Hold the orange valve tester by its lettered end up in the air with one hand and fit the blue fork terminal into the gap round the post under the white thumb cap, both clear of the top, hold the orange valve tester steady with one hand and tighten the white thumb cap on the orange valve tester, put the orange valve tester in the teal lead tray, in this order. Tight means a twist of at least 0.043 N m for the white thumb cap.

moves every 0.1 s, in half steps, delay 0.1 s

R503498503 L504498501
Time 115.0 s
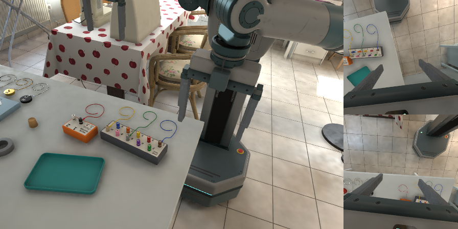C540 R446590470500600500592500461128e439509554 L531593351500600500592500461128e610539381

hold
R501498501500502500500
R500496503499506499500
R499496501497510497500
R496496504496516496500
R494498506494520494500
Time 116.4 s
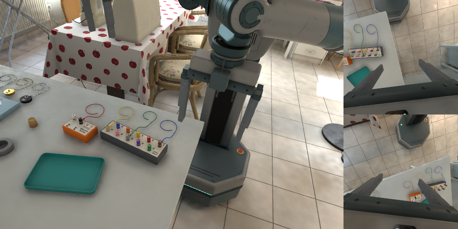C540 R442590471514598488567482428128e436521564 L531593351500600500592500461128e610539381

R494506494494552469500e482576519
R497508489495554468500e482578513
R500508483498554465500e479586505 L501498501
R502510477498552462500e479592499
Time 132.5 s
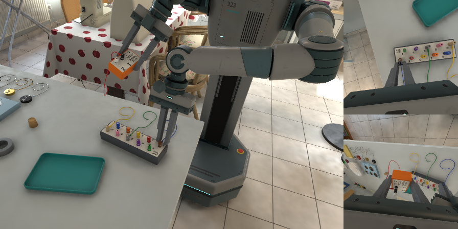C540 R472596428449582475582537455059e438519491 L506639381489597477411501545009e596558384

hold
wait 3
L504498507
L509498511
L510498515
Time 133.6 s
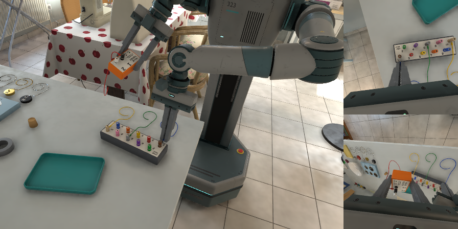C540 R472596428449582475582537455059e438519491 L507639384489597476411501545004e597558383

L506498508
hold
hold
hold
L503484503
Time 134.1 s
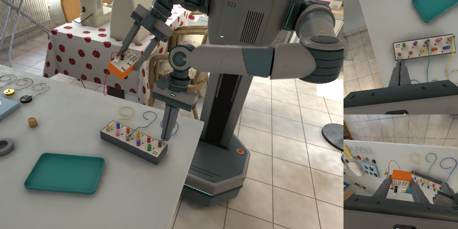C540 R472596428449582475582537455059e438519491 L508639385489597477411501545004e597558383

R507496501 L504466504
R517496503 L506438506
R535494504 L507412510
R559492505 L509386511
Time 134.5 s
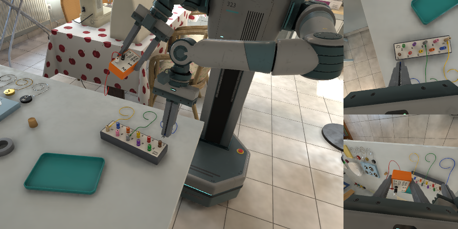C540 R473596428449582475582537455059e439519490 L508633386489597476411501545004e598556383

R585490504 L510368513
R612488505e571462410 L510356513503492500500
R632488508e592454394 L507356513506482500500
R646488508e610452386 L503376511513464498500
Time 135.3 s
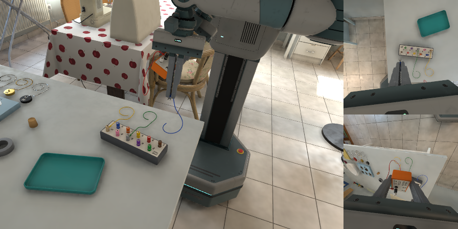C540 R510593430449582475581537455059e465507462 L508598389496599484401499517004e596535387

R654488505 L489474506521426495500
R635492481 L489476506521426495500
R605500452 L487476504521426495500
R548508419 L485478504521426498500
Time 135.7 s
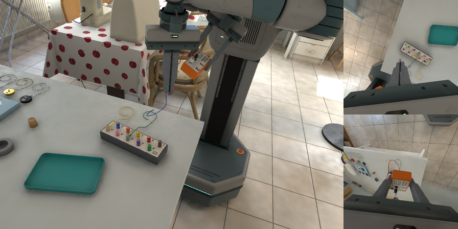C540 R534592428448582475581537455059e492502447 L506593389503600498404503471004e588534391

R491516397 L485478504521426498500
R454518395 L482478505523426497500
R443516403 L482476507523428497500
R451510424 L482476507523428494500
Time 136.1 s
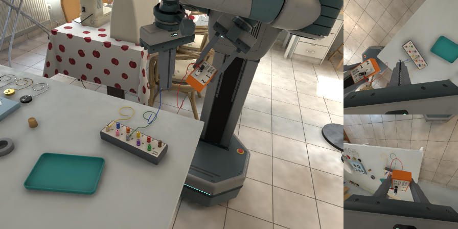C540 R532595412449583476581537455059e489508444 L503590390503599512424510436004e585535393

R464506445 L486476509521428495500
R478502468 L499476521520432497500
L516480535518442498500
L539488543513460498500
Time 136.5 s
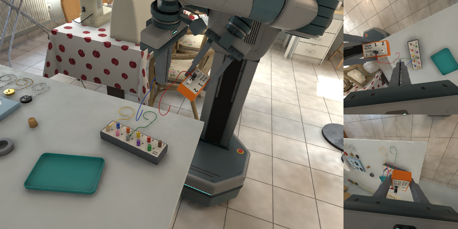C540 R527596405449582475582537455059e486510444 L501587391500598522450519416004e584535394

R500498500499500501500 L554496542
L556504529
L548508513
L533508504
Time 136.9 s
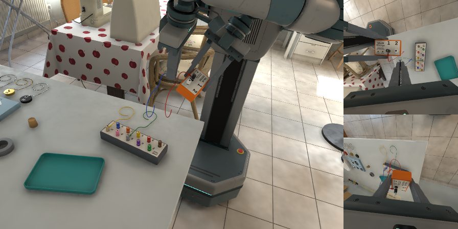C540 R527596405449582475581537455059e486511444 L510587397497597526461522411004e596535387

hold
hold
hold
hold
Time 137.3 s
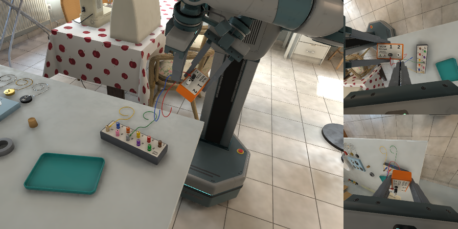C540 R527597404449582475581537455059e486511444 L512588397497596526461523411004e598535386

hold
hold
hold
hold
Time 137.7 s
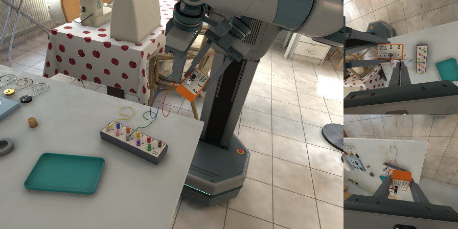C540 R527596404449582475581537455059e486511444 L512588397497596526461523411004e598535386

hold
hold
hold
hold
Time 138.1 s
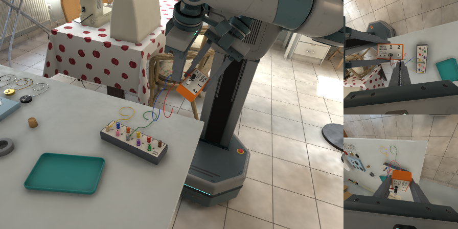C540 R527596404449582475581537455059e486511444 L512588397497596526461523411004e598535386

hold
hold
hold
hold
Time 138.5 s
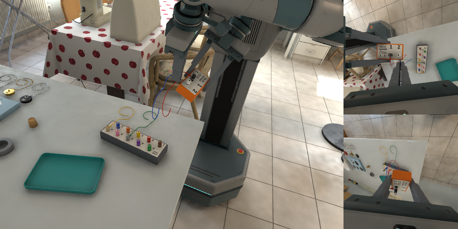C540 R527596404449582475581537455059e486511444 L512588397497596526461523411004e598535386

hold
hold
hold
hold
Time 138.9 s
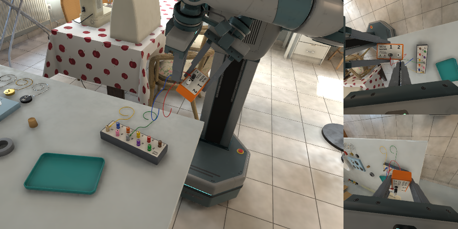C540 R527596404449582475581537455059e486511444 L512588397497596526461523411004e598535386

hold
hold
hold
hold
hold
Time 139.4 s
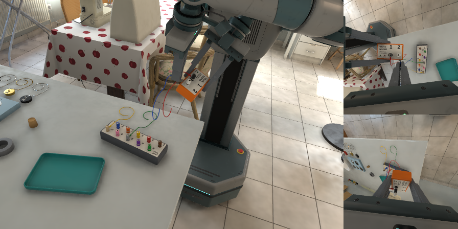C540 R527596404449582475581537455059e486511444 L512588397497596526461523411004e598535386

L506498503
L509498503
L511500503
L510500501
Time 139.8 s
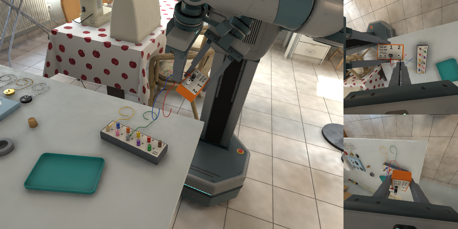C540 R527596404449582475581537455059e486511444 L512588397497597526461523411004e598535386

L509500503
L507500501
hold
L504502501
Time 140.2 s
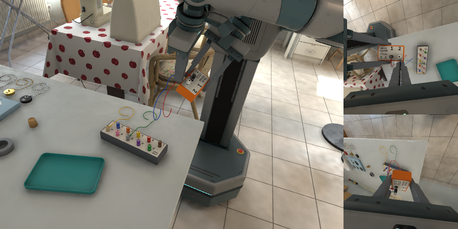C540 R527596404449582475581537455059e486511444 L513588397497596526461523411004e599536386

L504500501
L506500500
L506500500
L508500500
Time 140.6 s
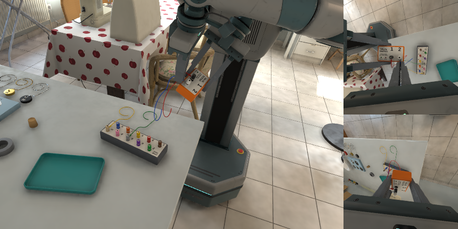C540 R527596404449582475581537455059e486511444 L514589396497596526461523411004e600536385

L508500500
L508500500
L507500501
L507500501
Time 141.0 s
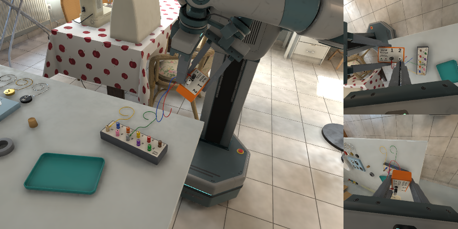C540 R527596404449582475581537455059e486511444 L515589396497596526461523411004e601536385

hold
L504500501
hold
hold
hold
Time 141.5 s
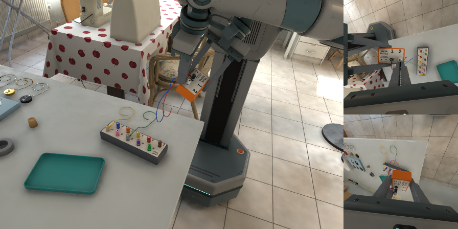C540 R527596404449582475581537455059e486511444 L516589396497596526461523411004e602536385

hold
hold
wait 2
L500498503500500500512
hold
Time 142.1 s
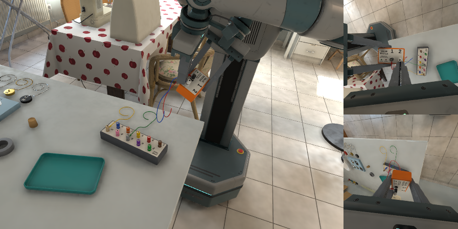C540 R527597404449582475581537455059e486511444 L516589396497596526461523411004e602536384

hold
hold
hold
hold
